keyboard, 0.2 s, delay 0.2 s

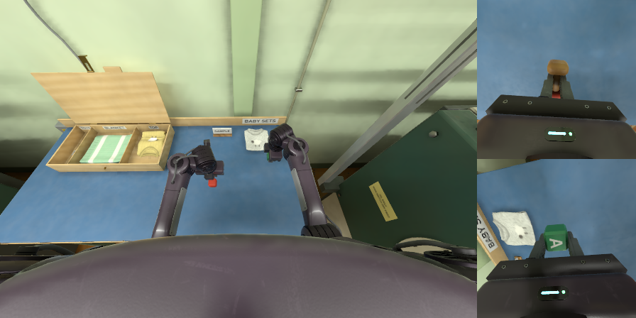R 155 643 427, 0 98 21, 0 21 -98, 39. L -114 643 328, 0 98 21, 100 0 0, 13. Base. Head 0 57. Camera 785, 0 84 54, 100 0 0

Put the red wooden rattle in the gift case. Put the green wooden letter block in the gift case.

R> x6 L> x5 B 4 14 0.2
